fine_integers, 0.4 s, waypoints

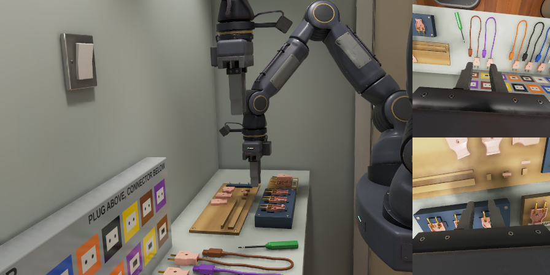R 442 -118 70, 0 0 -100, -5 -100 0, 25. L 413 269 326, -1 0 -100, 0 100 0, 30. Base. Camera 269 1054 417, 25 -95 -18, -97 -25 -5
44239,-11834,7039,-31355,861,30,2489,41288,26919,32641,-15,-31360,56,2973,0,0,0

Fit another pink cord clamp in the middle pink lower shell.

48179,-17446,4935,-31343,1271,44,2489,41276,26896,32649,-14,-31357,58,2973,2,-4,2
